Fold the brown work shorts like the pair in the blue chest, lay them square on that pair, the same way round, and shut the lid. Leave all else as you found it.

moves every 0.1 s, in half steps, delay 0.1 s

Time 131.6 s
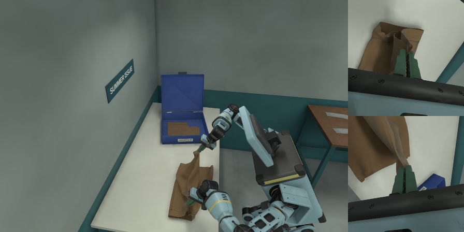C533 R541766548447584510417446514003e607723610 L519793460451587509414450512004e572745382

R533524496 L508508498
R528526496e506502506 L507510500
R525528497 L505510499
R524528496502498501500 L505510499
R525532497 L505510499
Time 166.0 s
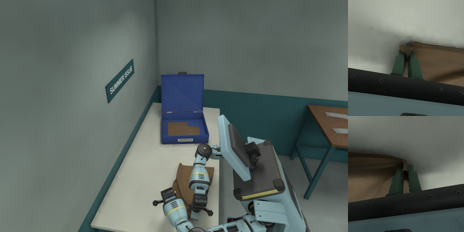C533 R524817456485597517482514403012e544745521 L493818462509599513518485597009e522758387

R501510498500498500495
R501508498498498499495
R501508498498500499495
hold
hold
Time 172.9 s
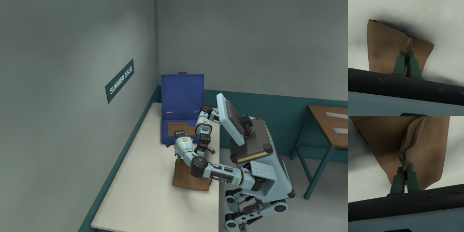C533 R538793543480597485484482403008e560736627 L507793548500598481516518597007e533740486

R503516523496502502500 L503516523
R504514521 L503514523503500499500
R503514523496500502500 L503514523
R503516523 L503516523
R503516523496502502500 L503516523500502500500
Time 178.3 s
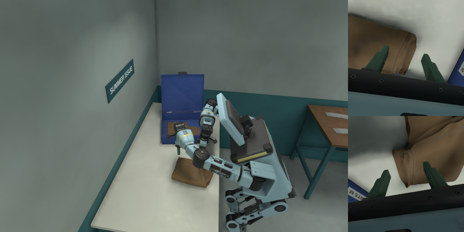C533 R547788570484599495482492402070e573732648 L509788575503600500518499598070e538741506

hold
hold
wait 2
R498502499
hold
hold
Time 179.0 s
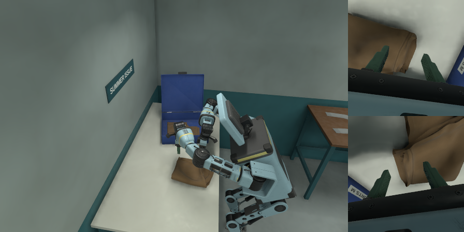C533 R547787570485599496482493402070e573731647 L509787575504600500518499598070e538741506

hold
R501502468502502497500e479488466 L495502474502502501503
R502504436506502494503e457482429 L489504444
R499504417508504495500e450486413 L484506427504504500500
R499504420508504495500e457488413 L486506431504504500500
R502506424506504494500e462492412 L488506434504504500500
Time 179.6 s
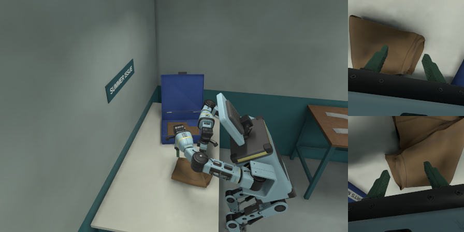C533 R547788558487599499480497402073e565729635 L507788566503600502520498598073e534741494

R502506424506504494503e469492413 L488504434504504500504
R501506421505504496500e473496409 L487504433504504500500
R501504421507504497500 L487506433504504500500
R502504424506504494500 L488506434504504500500
R502504424506502494504 L487504433504504500503
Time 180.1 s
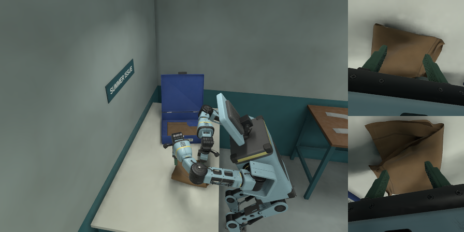C533 R547790538492600506476504403076e557727611 L504790548502600506523494597077e531743474

R500506423505502496500 L487506433504504500500
R502506427505504496500 L489506437504502500500
R502504454 L493504461
R500502484 L497500486
R499500502500500500500 L499500502500502500500
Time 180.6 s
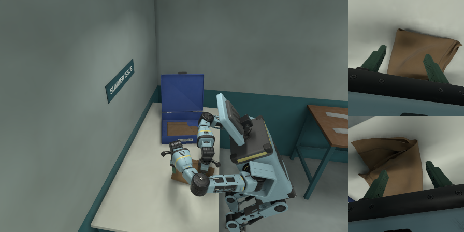C533 R548791519497599511474510404080e556729590 L501791532502599510526490596080e532745458

L501500503
hold
R498502499500500500495 L501502498500500500495
R496516500502500501500 L500516500
R494532499504500500495 L501532503503502499490
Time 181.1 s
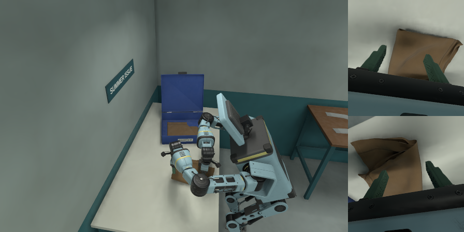C533 R548791519497599511474510404075e556730590 L501791532502599510526490596080e532745458

R491540495505500499500 L502540501505504499500
R492538493505500499495e495530485 L501540498507504500485
R491538495e491546488 L502540501
R493538496504498500495e490550489 L502538501504502500491
R493540496504500500500e493552489 L503538502505504499500e501516494
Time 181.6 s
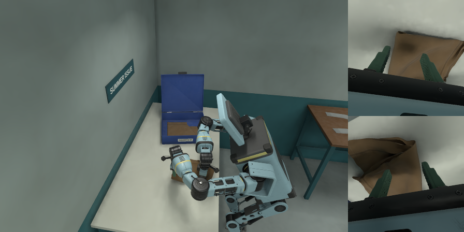C533 R546801518498599515474514405065e554737586 L501801532502599514529486595065e532751455

R493538496504500500500e496550488 L503538499505504499500
R495522497e498530492 L500522500
hold
hold
hold
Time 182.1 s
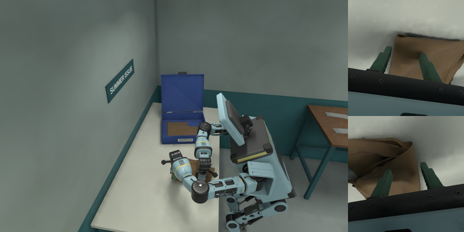C533 R544808517498598518474517405060e553746584 L501808532503598517531483594060e533755454

R500508500 L500508500
R498516499 L500516500
R498520499 L502520501
R500520500501500498500 L502518501
R500520500 L502518501
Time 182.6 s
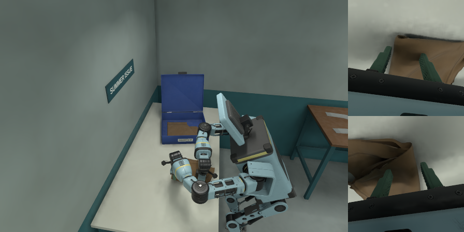C533 R544810517498598518474517405060e553748584 L501810533503599517531483594060e533756454

R498518499 L500516500
L500510500
R500504500 L500504500
hold
hold
hold
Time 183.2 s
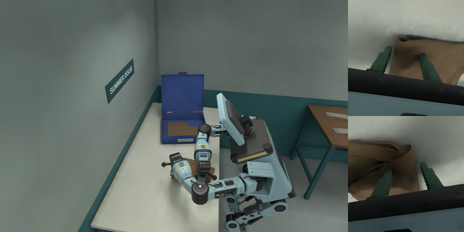C533 R544814517498598518474517405060e553750583 L502814533503599517531483594060e533758454

L500502500
R499504502 L500504500
R499506502 L500508500
R502508501 L499508502
R502508501 L501508503
R499506502 L501508503
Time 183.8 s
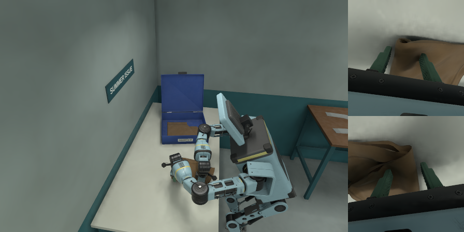C533 R544815517498598518474517405060e553751584 L502815533503598517531483594060e533758454

R499506502 L500508500
R499506502 L500508500
R500508500 L500508500
R500508500 L501508503
R499506502
